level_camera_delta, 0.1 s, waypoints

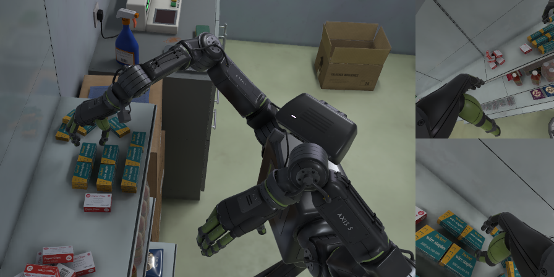R -234 999 941, -8 100 -4, -99 -9 -6, 47, tips 15 15 124, 24 77 125, 6 78 126, -10 40 60, -22 40 55. L 111 833 558, 0 100 0, 98 0 22, 96, tips 15 12 123, 21 -106 124, 4 -106 125, -13 -107 122, -28 -104 102. Base. Camera 2302, 5 72 70, 100 -8 0

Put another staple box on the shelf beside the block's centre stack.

R518498532502475497501t500500500i500500500m500500500r500500503l501499504 L500500501500500500500 B500500500
